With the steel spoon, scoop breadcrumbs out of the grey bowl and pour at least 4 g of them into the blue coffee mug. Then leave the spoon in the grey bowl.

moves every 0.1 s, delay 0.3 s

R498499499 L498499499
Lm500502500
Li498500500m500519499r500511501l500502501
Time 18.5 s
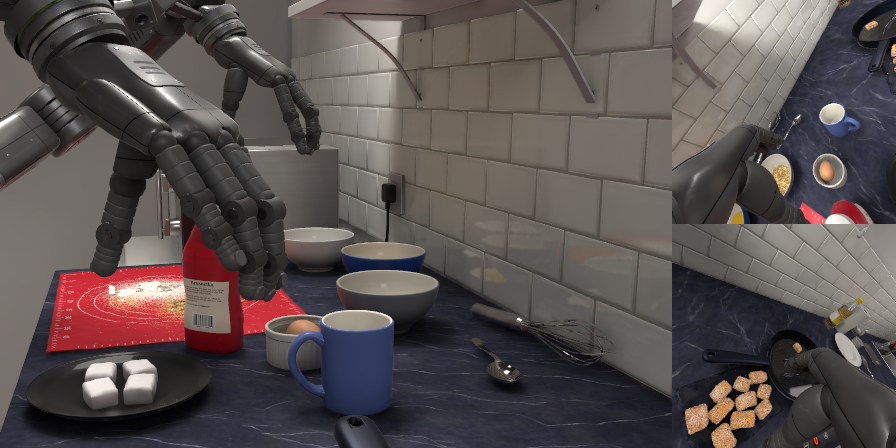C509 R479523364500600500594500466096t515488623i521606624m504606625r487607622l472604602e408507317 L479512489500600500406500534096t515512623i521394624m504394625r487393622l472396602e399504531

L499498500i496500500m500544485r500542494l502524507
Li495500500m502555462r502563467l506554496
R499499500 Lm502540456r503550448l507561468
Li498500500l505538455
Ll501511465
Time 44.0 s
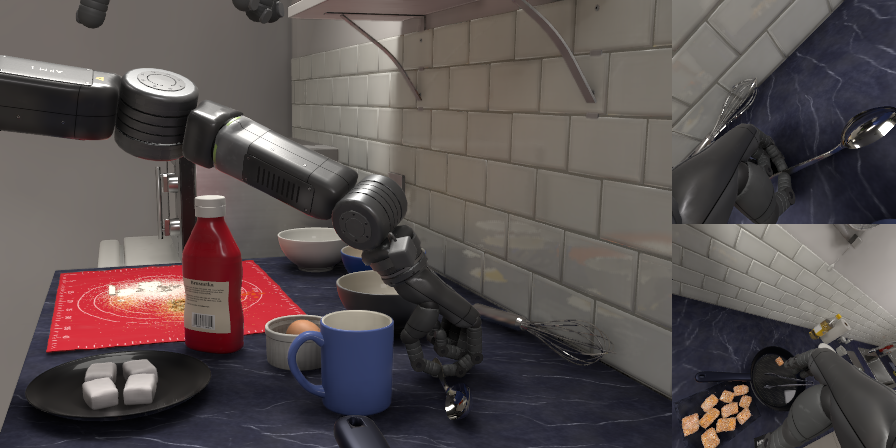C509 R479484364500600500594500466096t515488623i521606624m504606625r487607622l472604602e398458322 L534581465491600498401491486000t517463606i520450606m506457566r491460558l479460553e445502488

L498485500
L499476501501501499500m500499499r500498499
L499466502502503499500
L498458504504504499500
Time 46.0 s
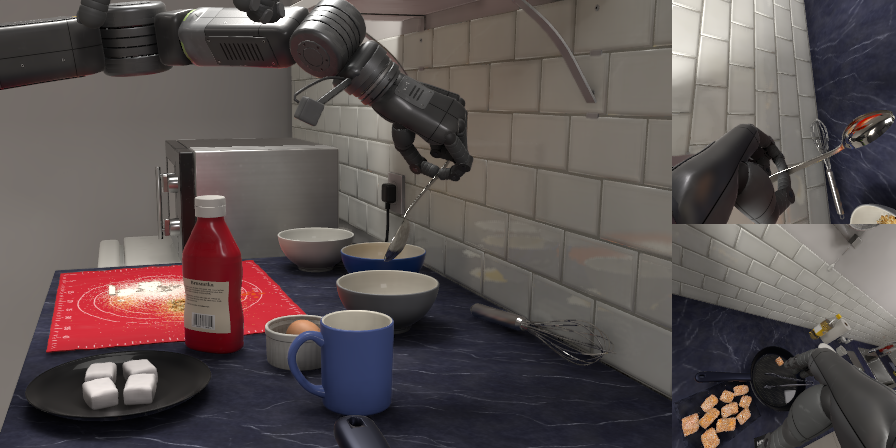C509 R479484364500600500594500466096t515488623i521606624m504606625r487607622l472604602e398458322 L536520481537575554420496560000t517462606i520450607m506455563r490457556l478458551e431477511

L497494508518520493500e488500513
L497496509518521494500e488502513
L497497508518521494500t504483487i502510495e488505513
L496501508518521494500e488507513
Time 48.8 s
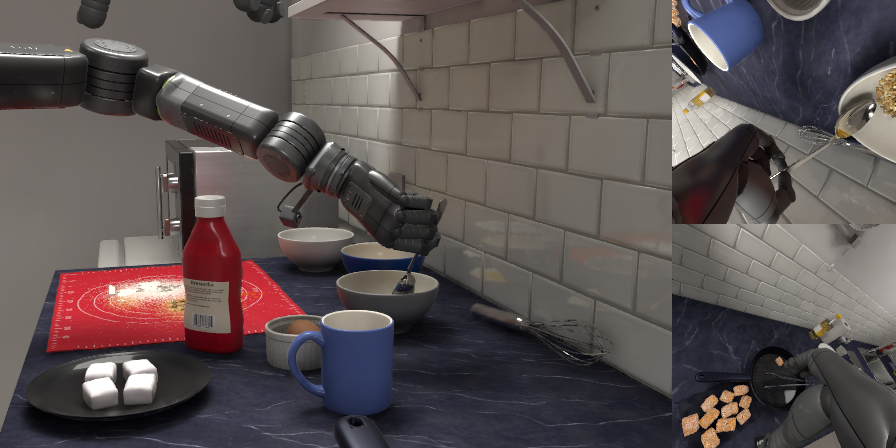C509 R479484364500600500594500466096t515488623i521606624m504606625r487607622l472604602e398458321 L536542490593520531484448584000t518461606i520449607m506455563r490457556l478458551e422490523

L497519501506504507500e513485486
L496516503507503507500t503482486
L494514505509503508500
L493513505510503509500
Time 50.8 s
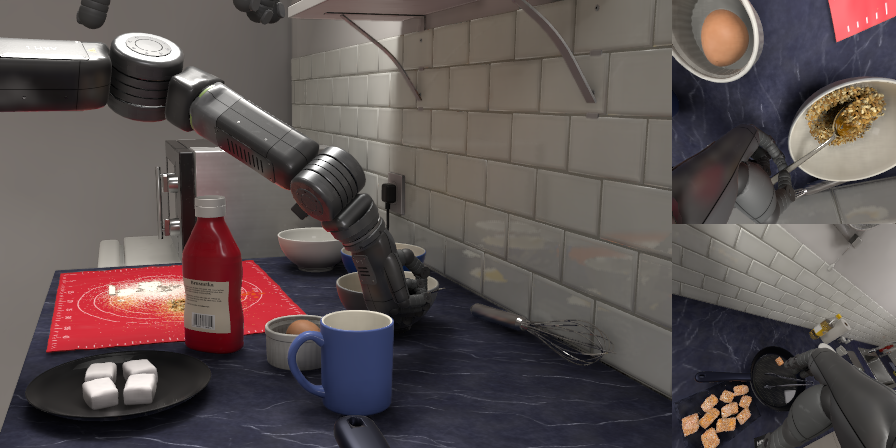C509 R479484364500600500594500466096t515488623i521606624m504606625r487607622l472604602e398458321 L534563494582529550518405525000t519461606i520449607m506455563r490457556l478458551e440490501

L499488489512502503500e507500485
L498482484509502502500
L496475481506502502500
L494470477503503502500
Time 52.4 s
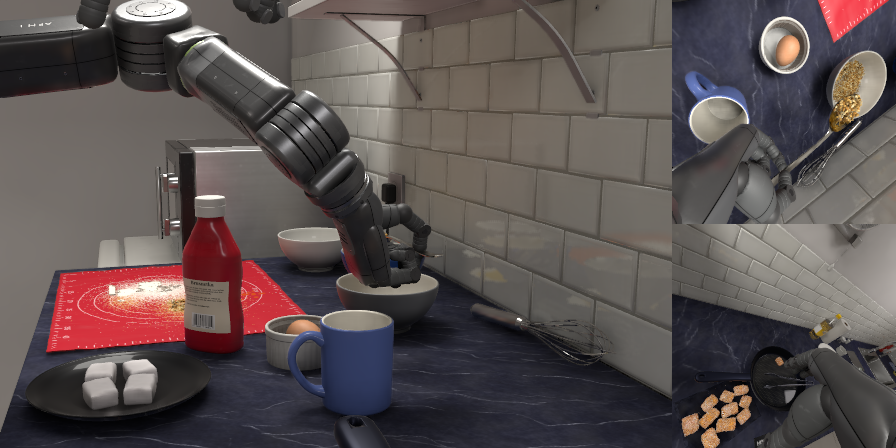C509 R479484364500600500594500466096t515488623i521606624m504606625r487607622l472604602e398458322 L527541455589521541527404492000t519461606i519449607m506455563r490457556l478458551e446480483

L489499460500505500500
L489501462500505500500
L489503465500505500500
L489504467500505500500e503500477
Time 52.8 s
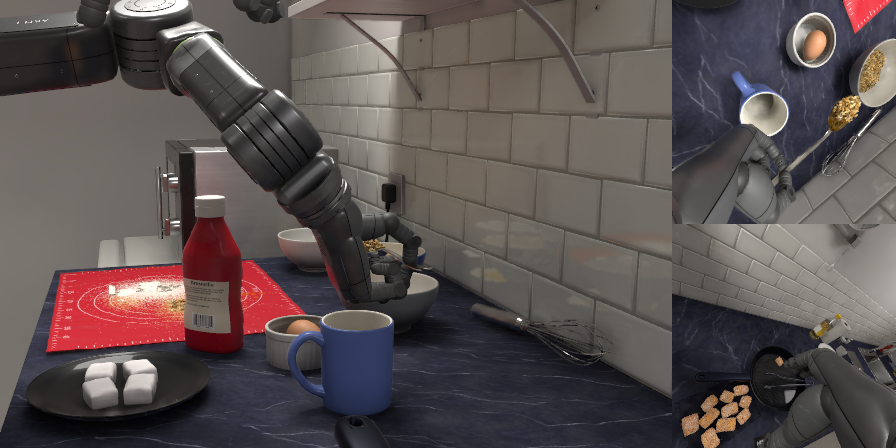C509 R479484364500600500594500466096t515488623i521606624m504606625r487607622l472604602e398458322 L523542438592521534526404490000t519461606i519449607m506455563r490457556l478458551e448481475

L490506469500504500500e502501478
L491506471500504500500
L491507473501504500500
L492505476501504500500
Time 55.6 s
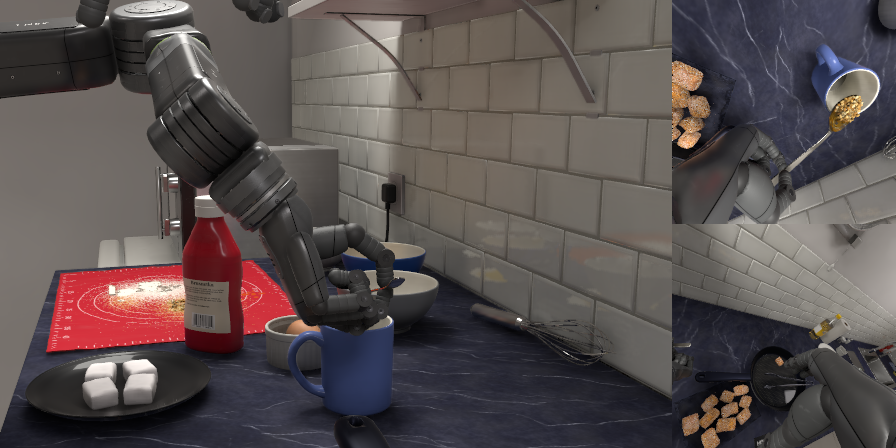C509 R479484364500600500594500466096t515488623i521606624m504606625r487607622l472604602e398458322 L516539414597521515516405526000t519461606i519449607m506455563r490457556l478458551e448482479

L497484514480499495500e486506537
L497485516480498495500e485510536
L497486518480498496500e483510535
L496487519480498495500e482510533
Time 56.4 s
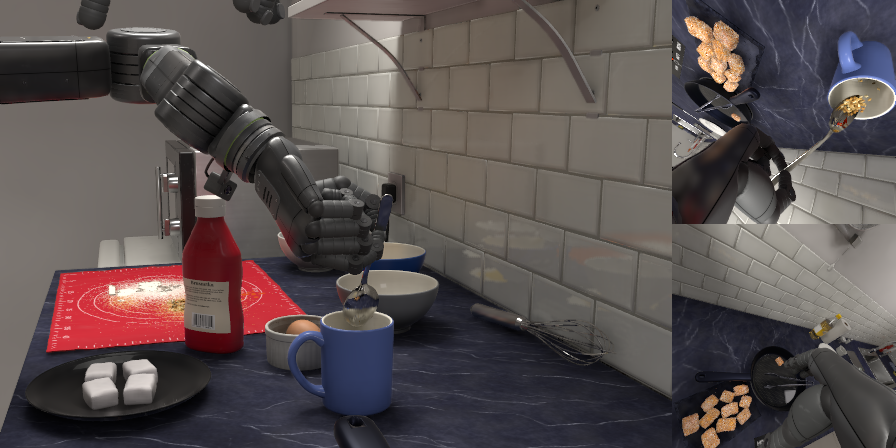C509 R479484364500600500594500466096t515488623i521606624m504606625r487607622l472604602e398458322 L514527428598515510502436577000t519461606i519449607m506455563r490457556l478458551e436487507

L495493521481498494500
L495494517485498496500
L496494512490499497500
L498492503496499499500
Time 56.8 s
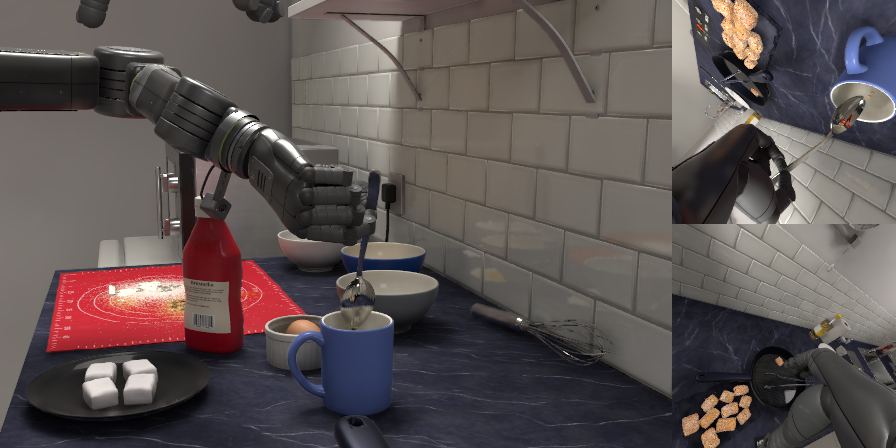C509 R479484364500600500594500466096t515488623i521606624m504606625r487607622l472604602e398458322 L513525436599511509496456590000t519461606i519449607m506455563r490457556l478458551e427493518

L500490495503499500500
L502487486510500502500
L504487482516500504500
L506487484518499505500
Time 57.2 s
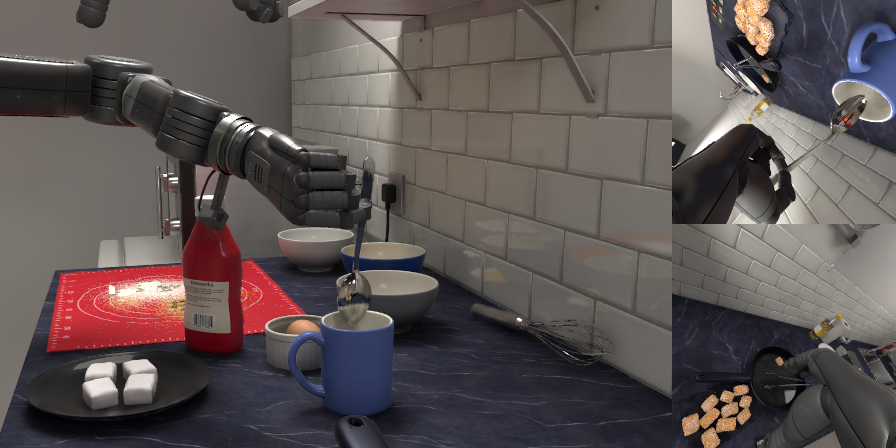C509 R479484364500600500594500466096t515488623i521606624m504606625r487607622l472604602e398458322 L512522438599510510494463593000t519461606i519449607m506455563r490457556l478458551e424494520

L508490491517499506500
L511494507514497505500
L514497522511496504500
L517500537508495502500
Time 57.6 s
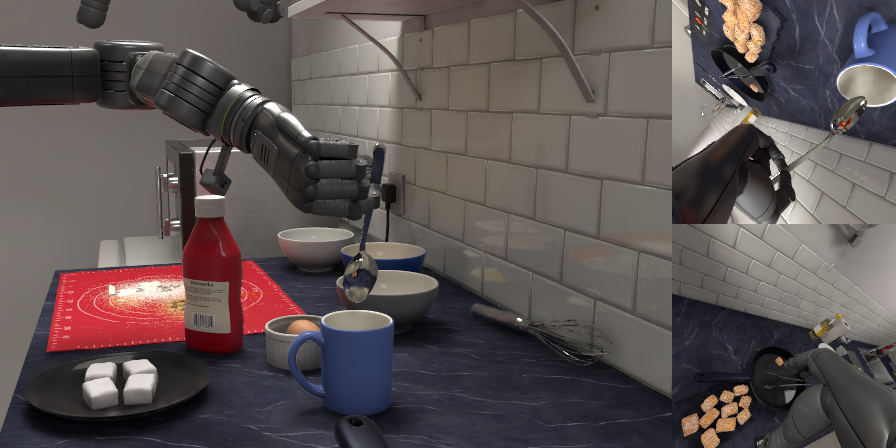C509 R479484364500600500594500466096t515488623i521606624m504606625r487607622l472604602e398458322 L515518433598513513497443582000t519461606i519449607m506455563r490457556l478458551e431487513

L519500546506494502500e491496510
L519501549504494501500e489496512
L519500551503494501500
L519500551502494501500
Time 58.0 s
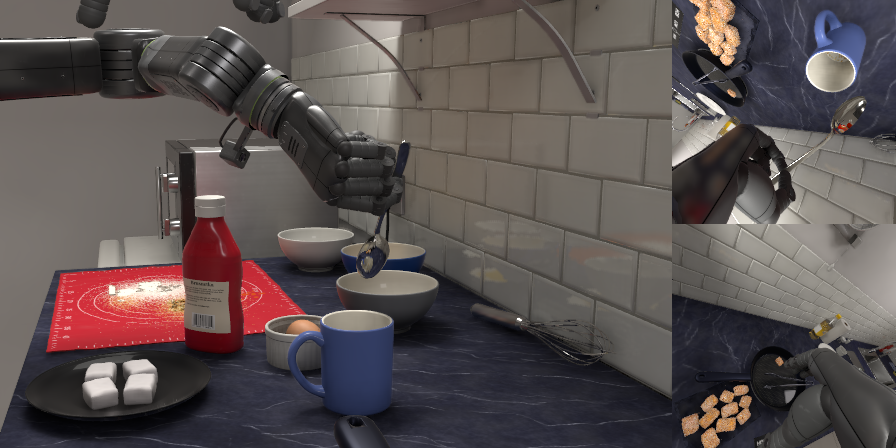C509 R479484364500600500594500466096t515488623i521606624m504606625r487607622l472604602e398458322 L522518446597515521495433574000t519461606i519449607m506455563r490457556l478458551e430485514

L519500551502493501500
L519501550502493501500
L518503549502494501500
L516508543502495500500
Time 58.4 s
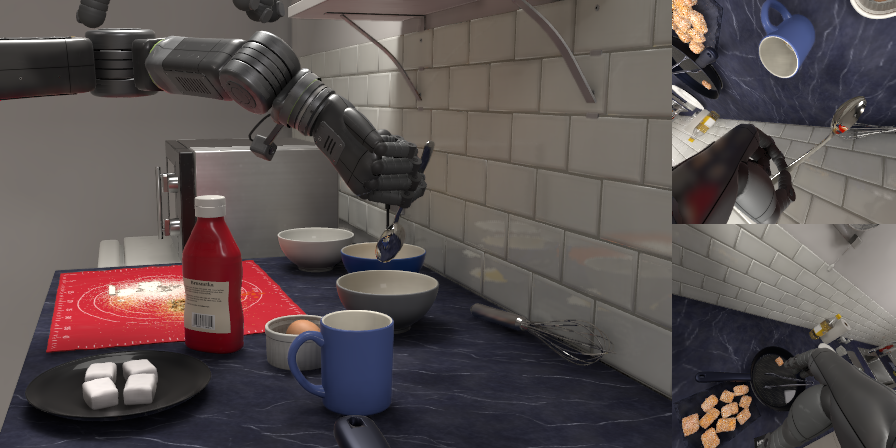C509 R479484364500600500594500466096t515488623i521606624m504606625r487607622l472604602e398458322 L530519466594516530489431571000t519461606i519449607m506455563r490457556l478458551e426485518

L513513537502496500500
L510518529502496500500
L507518523501497500500
L504515515
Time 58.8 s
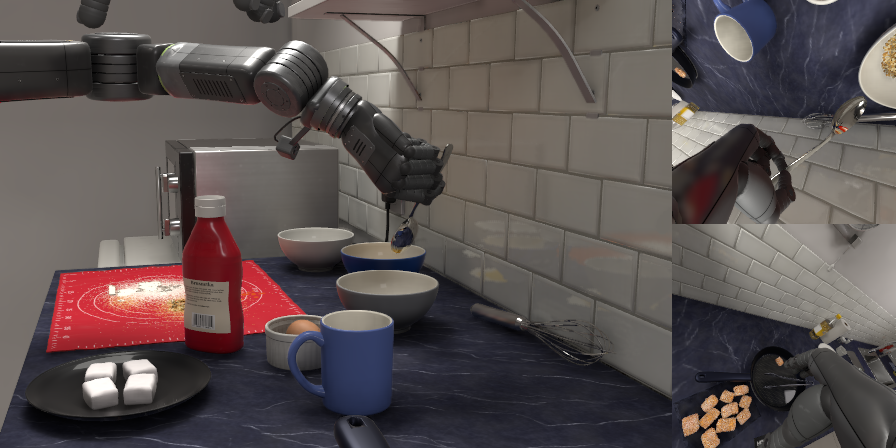C509 R479484364500600500594500466096t515488623i521606624m504606625r487607622l472604602e398458322 L538523486591516537485429568000t519461606i519449607m506455563r490457556l478458551e424487520

L502509510500499500500
L500503504
hold
hold
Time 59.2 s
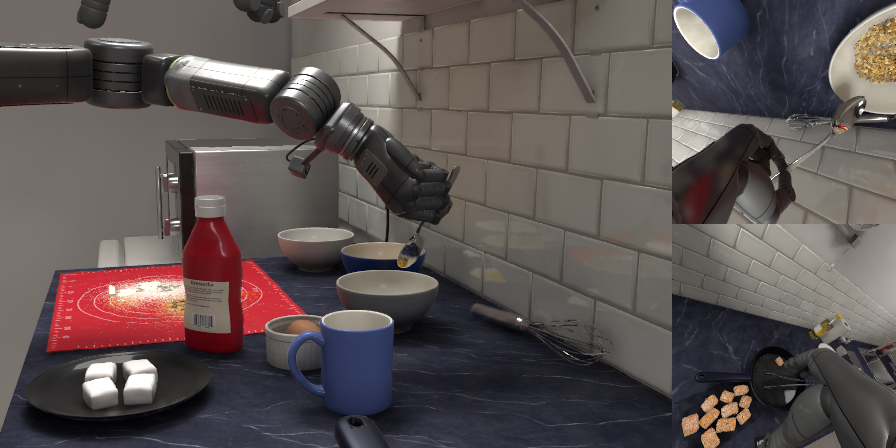C509 R479484364500600500594500466096t515488623i521606624m504606625r487607622l472604602e398458321 L540529492590516539483428568000t519461606i519449607m506455563r490457556l478458551e424489520

hold
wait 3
L498497498t502481484
hold
hold
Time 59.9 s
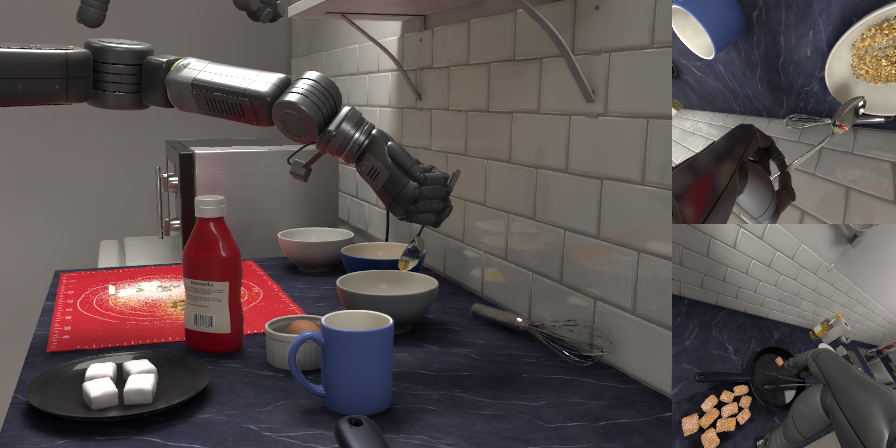C509 R479484364500600500594500466096t515488623i521606624m504606625r487607622l472604602e398458321 L540529493590516540483428568000t519461606i519449607m506455563r490457556l478458551e424489520

hold
L499500500499500500500
L499503500497500500500
L498507500493501499500
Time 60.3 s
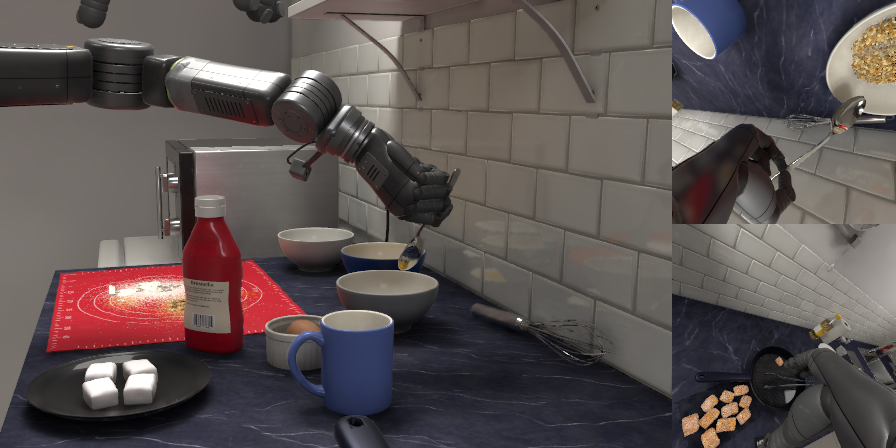C509 R479484364500600500594500466096t515488623i521606624m504606625r487607622l472604602e398458321 L540529492590516540483428568000t519461606i519449607m506455563r490457556l478458551e424489520

L498510501490501498500
L498513502488501497500
L498515502487502497500
Re501500502 L498518502489502498500e499503501
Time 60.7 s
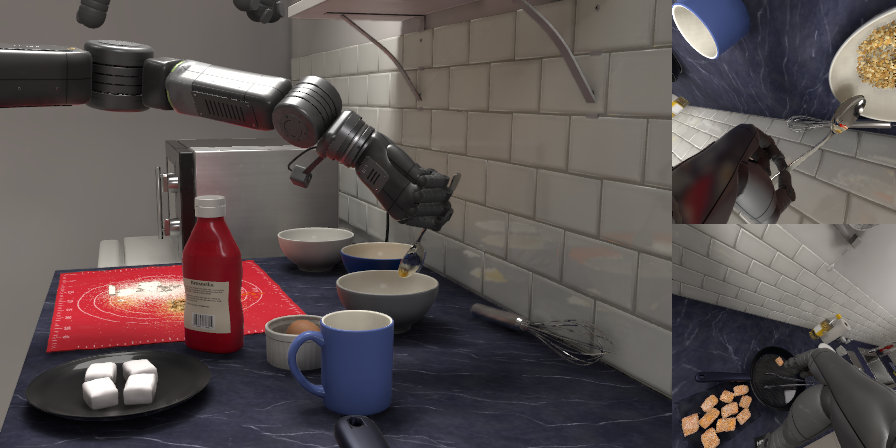C509 R479484364500600500594500466096t515488623i521606624m504606625r487607622l472604602e398458321 L540532492591518537483435574000t519461606i519449607m506455563r490457556l478458551e424490521

L499519500492502500500
L500518498496503501500
L499519497499504502500
L498520497502504504500
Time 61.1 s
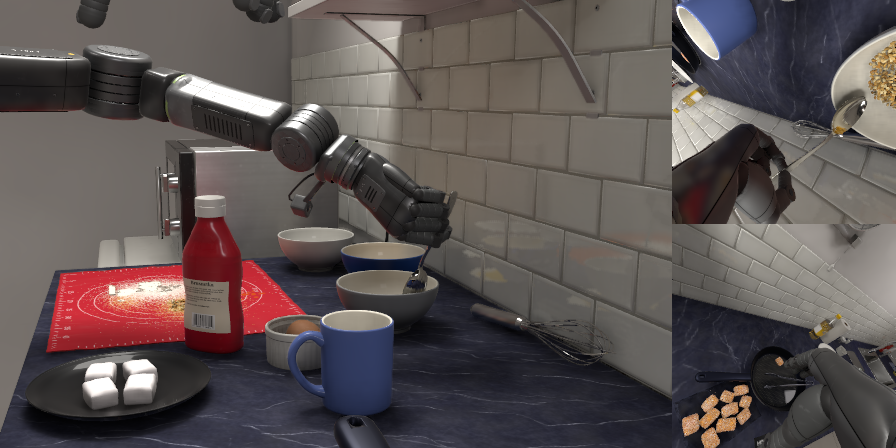C509 R479484364500600500594500466096t515488623i521606624m504606625r487607622l472604602e398458321 L540540493592521532483447583000t519461606i519449608m506455563r490457556l478458551e423491521

L497520497503504506500
L497519499505504507500
L496517502506504507500
L495515503507504508500
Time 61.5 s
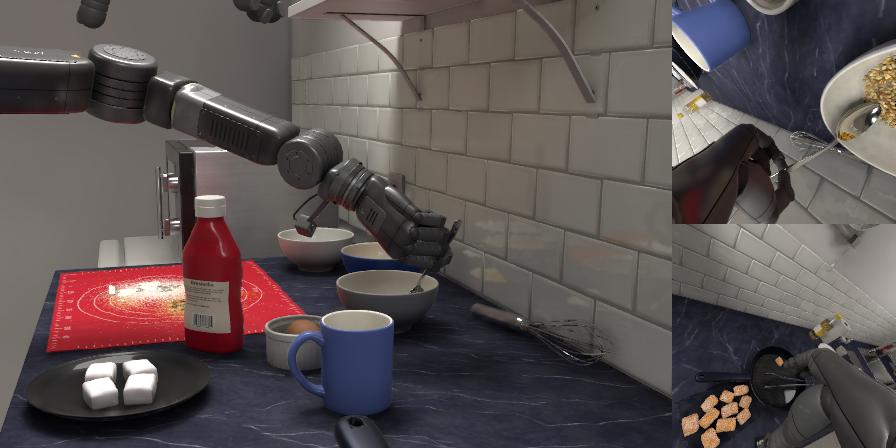C509 R479484364500600500594500466096t515488623i521606624m504606625r487607622l472604602e398458321 L541548492593526528490446583000t518460605i519449608m506455563r490457556l478458551e425492519

L494513503508504509500
L495511503510503509500
L495511504511502509500
L496509504512501508500
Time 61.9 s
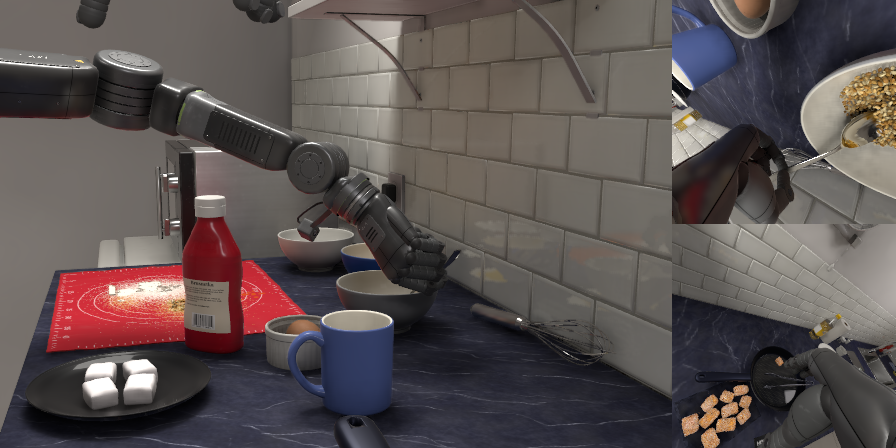C509 R479484364500600500594500466096t515488623i521606624m504606625r487607622l472604602e398458321 L539556494590535525503436577000t517460605i519449608m506455563r490457556l478458551e427494517

L495508505512500508500
L495506504513500508500e510493488
L495506504513500507500
L496504502515499506500
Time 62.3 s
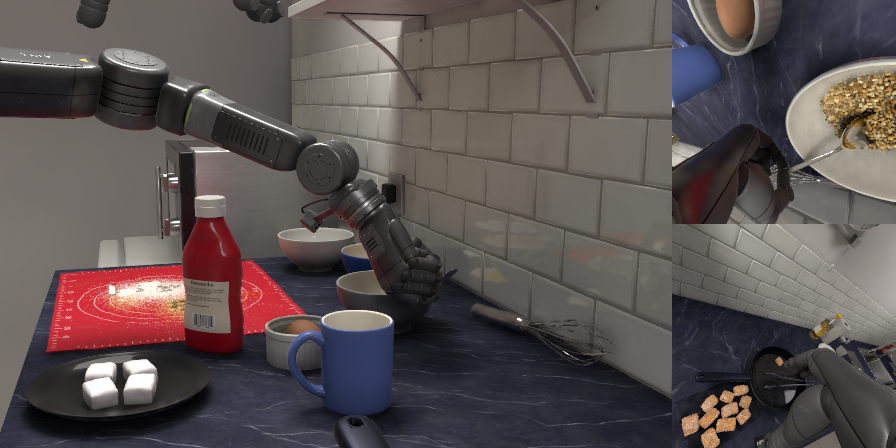C509 R479484364500600500594500466096t515488623i521606624m504606625r487607622l472604602e398458321 L538560496587540529511427567000t517460605i519449608m506455563r490457556l478458551e430494514

L496504502516498506500
L498501499518497504500
L500501498519497502500
L502499495519498501500e513503479
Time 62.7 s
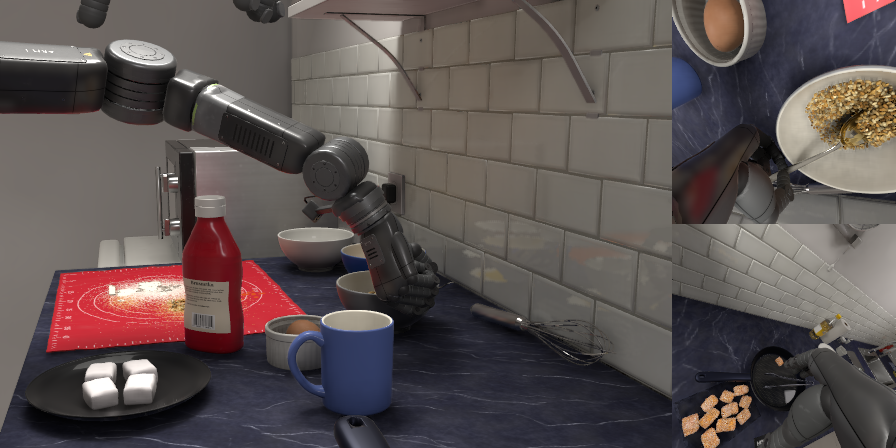C509 R479484364500600500594500466096t515488623i521606624m504606625r487607622l472604602e398458321 L537563497583541538517416552000t517460605i519449608m506455563r490457556l478458551e435491509

L502498493518499501500
L502497492518501503500i502513493
L502496492517502504500
L502495493517502505500
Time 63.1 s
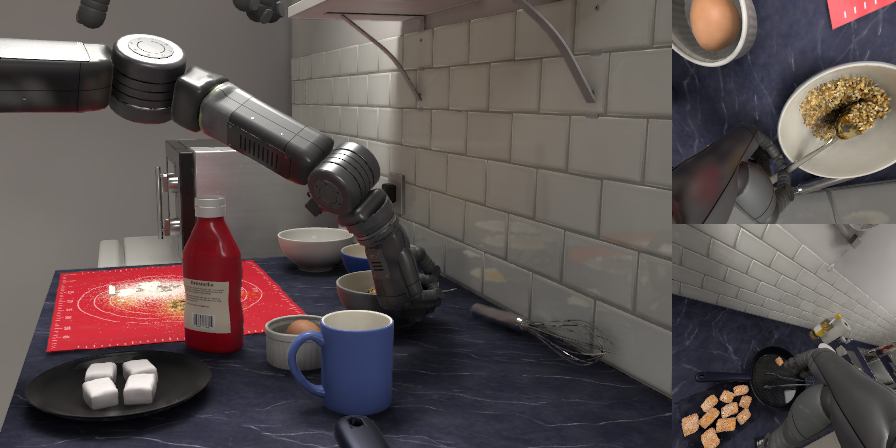C509 R479484364500600500594500466096t515488623i521606624m504606625r487607622l472604602e398458321 L538563497581532550519406530000t518460605i519448609m506455563r490457556l478458551e440491501

L501495493517502505500e509507478
L500494493516502505500t502483486e508508480
L498492493515502505500
L497486488512503504500
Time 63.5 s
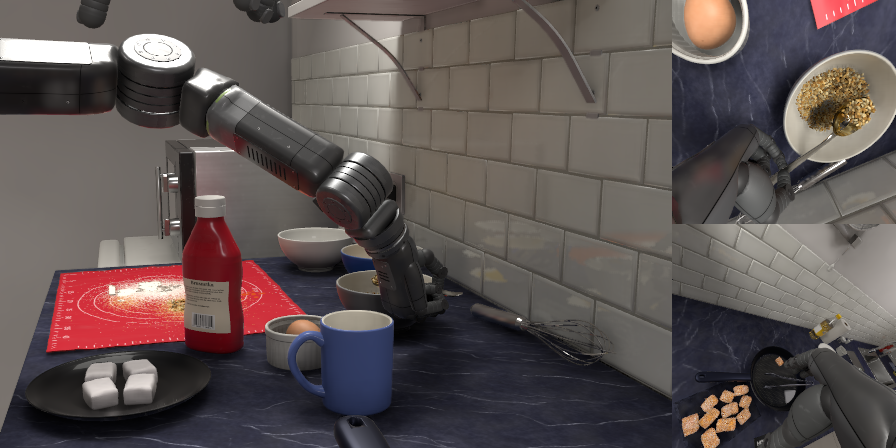C509 R479484364500600500594500466096t515488623i521606624m504606625r487607622l472604602e398458322 L539562494581525554525403507000t518460605i520448609m506455563r490457556l478458551e444492492

L495481484508503503500
L493475479505503501500
L491471476503503501500
L491470473502503501500
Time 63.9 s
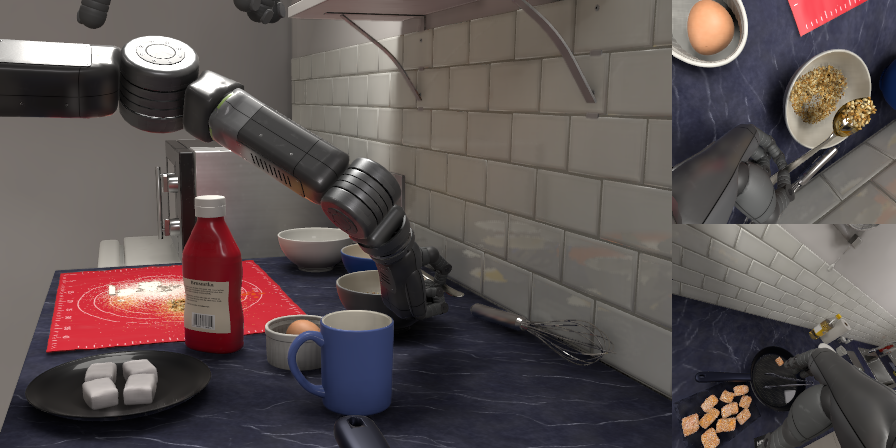C509 R479484364500600500594500466096t515488623i521606624m504606625r487607622l472604602e398458322 L539558490581520554531405490000t518460605i520448609m506455563r490457556l478458551e446492487

L491472472501503501500
L490478469501504500500
L489484466501504500500
L488490462501505500500t502483487i502514492e504491486
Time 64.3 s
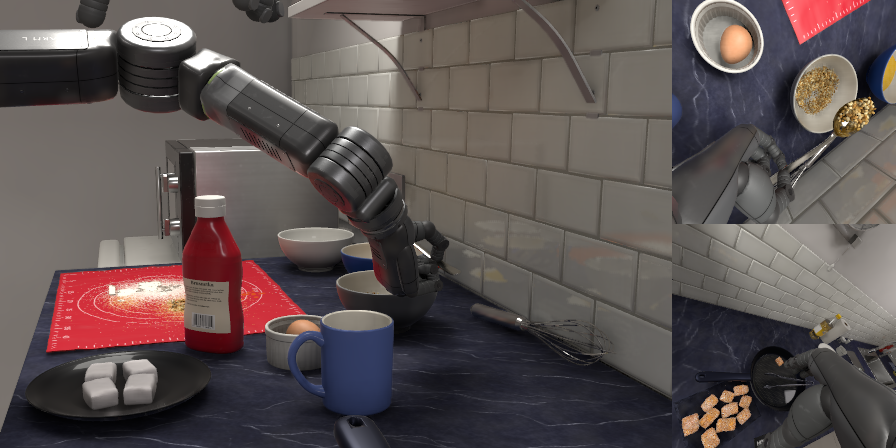C509 R479484364500600500594500466096t515488623i521606624m504606625r487607622l472604602e398458322 L535546479584520551531406485000t518460605i520448609m506455563r490457556l478458551e446485487

L487495459500505500500
L486498458500505500500
L486499458500505500500
L486498459500505500500
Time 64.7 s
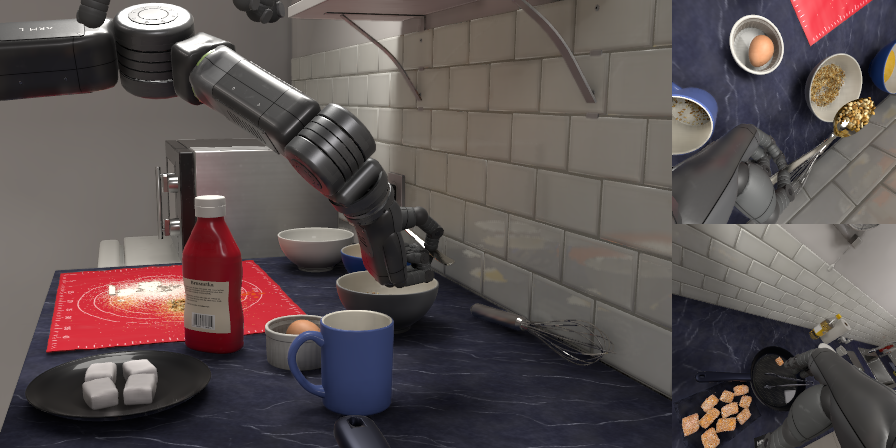C509 R479484364500600500594500466096t515488623i521606624m504606625r487607622l472604602e398457322 L531543463587520545530406483000t518460605i519448609m506455563r490457556l478458551e447482483

L486498459500505500500
L486499459500505500500
L486499458500506500500e504498476
L487500460500506500500
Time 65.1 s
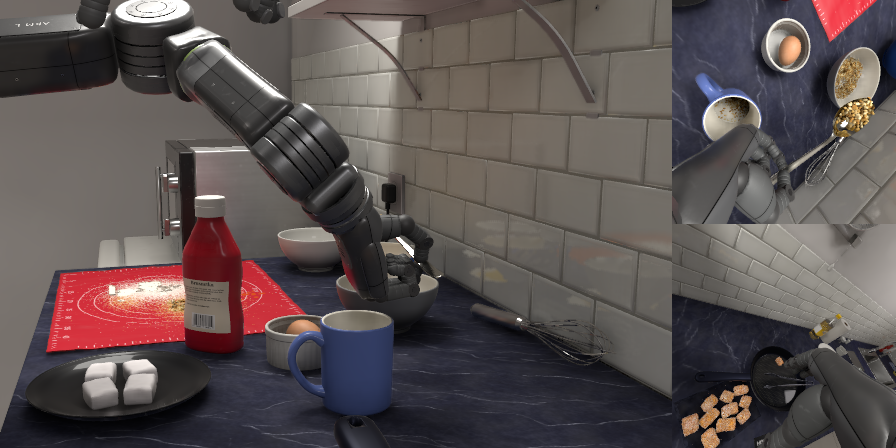C509 R479484364500600500594500466096t515488623i521606624m504606625r487607622l472604602e398458322 L526543447590520539529406481000t518460605i519448609m506455563r490457556l478458551e448481477

L488500463501505500500
L488501466500504500500
L489503468500504500500
L489505469500504500500
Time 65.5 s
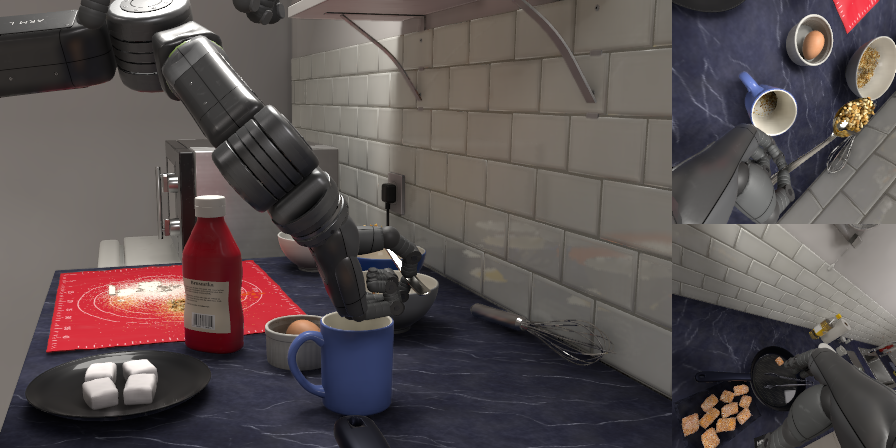C509 R479484364500600500594500466096t515488623i521606624m504606625r487607622l472604602e398458322 L522543433592520533528406479000t518460605i519448609m506455563r490457556l478458551e450481468

L489506470501504500500
L490505472500504500500
L491504476500504500500
L493502482t503484488i503514491
